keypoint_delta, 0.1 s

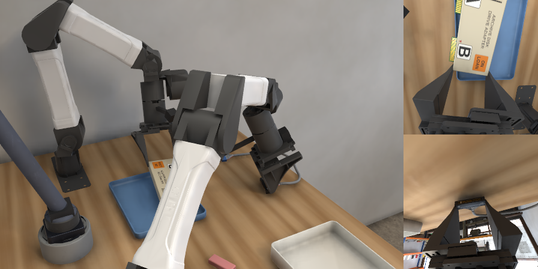R 149 560 857, 41 91 5, -15 1 99, 57. L -105 514 894, 7 94 -32, -96 -2 -28, 69. Camera 1379, -1 45 89, 100 2 0

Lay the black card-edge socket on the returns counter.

R501505500497502511500501492 L470506488521501500498498504
